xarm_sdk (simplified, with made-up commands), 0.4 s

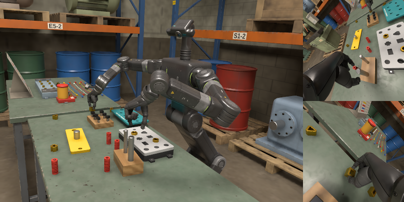R 428 -436 63, 0 0 -100, 25 -97 0, 13, tips 15 25 124, 15 64 125, 7 44 70, -10 40 62, -21 40 56. L 467 325 216, 0 0 -100, -49 87 0, 26, tips 15 -18 125, 15 -75 125, 7 -43 74, -10 -40 66, -22 -39 59. Base. Camera 903 1186 589, -49 -83 -27, -87 49 5
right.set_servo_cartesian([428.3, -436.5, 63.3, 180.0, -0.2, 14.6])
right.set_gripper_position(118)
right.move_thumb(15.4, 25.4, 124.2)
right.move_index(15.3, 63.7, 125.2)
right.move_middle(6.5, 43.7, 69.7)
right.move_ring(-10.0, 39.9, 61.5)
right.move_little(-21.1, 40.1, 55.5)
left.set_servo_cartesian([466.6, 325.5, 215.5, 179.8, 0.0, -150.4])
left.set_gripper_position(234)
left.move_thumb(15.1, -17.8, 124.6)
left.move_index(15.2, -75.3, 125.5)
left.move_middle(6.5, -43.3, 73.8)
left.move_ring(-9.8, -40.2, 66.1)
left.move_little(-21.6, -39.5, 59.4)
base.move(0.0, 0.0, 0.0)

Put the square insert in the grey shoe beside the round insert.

right.set_servo_cartesian([408.9, -367.4, 125.3, 179.9, 0.1, 24.1])
right.set_gripper_position(0)
right.move_thumb(16.9, 42.3, 119.5)
right.move_index(18.0, 47.2, 119.4)
right.move_middle(6.6, 43.7, 65.3)
right.move_ring(-9.9, 41.1, 57.3)
right.move_little(-21.0, 40.5, 52.5)
left.set_servo_cartesian([466.1, 325.6, 215.7, 179.9, 0.0, -150.4])
left.set_gripper_position(232)
left.move_thumb(15.0, -17.4, 124.6)
left.move_index(15.3, -74.6, 125.4)
left.move_middle(6.6, -43.3, 73.9)
left.move_ring(-9.8, -40.0, 65.4)
left.move_little(-21.4, -39.3, 58.8)
base.move(0.0, -0.2, 0.0)
